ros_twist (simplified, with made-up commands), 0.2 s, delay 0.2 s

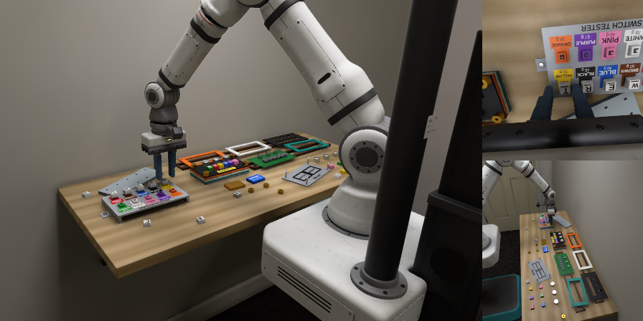R 556 197 57, 0 0 -100, 2 100 0, 28. Camera -328 664 498, 71 -59 -37, -63 -78 3

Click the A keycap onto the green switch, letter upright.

twist: {linear: {x: -0.177, y: -0.180, z: 0.015}, angular: {x: 0.01, y: -0.01, z: 0.21}}
gripper: {position: 0.028}
